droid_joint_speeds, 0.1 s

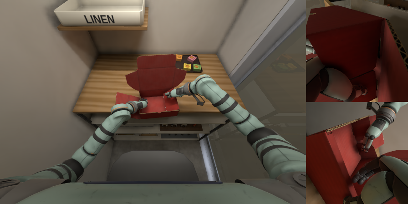R joints 32 40 -30 107 85 -74 -42, 476 -119 890, 47 5 -88, -11 99 0, 29, tips 11 19 104, 17 57 104, 4 65 104. L joints 12 19 -31 114 28 -59 -43, 464 70 853, 78 15 -60, -15 99 5, 0, tips 13 -33 104, 17 -42 105, 4 -42 105. Torso joints 276. Base. Head 0 52. Camera 110 -3 1390, 54 0 -84, 0 -100 0

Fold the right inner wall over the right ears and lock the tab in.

[-0.06, -0.02, -0.01, -0.02, -0.05, 0.05, -0.06, 0.85, -0.011, -0.073, 0.017, 0.001, 0.041, 0.003, 0.000, 0.036, 0.005, 0.00, 0.00, 0.00, 0.01, 0.00, -0.01, 0.00, 1.00, 0.000, 0.000, 0.000, 0.000, 0.000, 0.000, 0.000, 0.000, 0.000, -0.001, 0.000, 0.000, 0.00, 0.00, 0.00]
